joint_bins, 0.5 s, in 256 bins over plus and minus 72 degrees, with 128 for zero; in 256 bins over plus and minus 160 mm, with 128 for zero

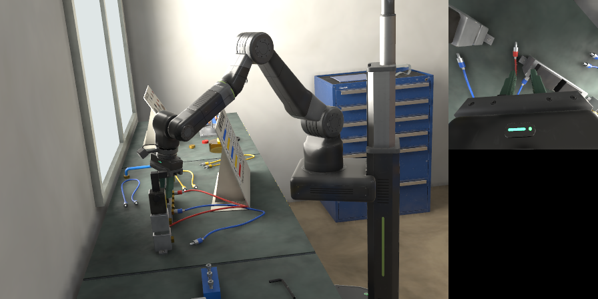R joints -55 52 64 -9 58 -1, 506 470 120, 16 1 -99, 85 -51 13, 30. Torso joints 504. Base. Camera -164 1883 678, 30 -92 -27, -95 -29 -8

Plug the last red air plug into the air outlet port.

125 137 123 121 122 127 69 128 128 128 128
